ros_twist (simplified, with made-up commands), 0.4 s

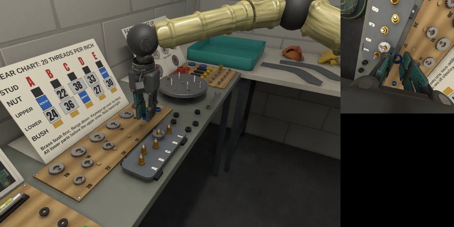R 808 -66 105, 1 0 -100, 96 29 1, 22. Camera 356 402 509, 51 -67 -53, -79 -61 1

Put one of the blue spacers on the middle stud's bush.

twist: {linear: {x: -0.149, y: 0.073, z: -0.032}, angular: {x: 0.00, y: 0.00, z: -0.05}}
gripper: {position: 0.000}
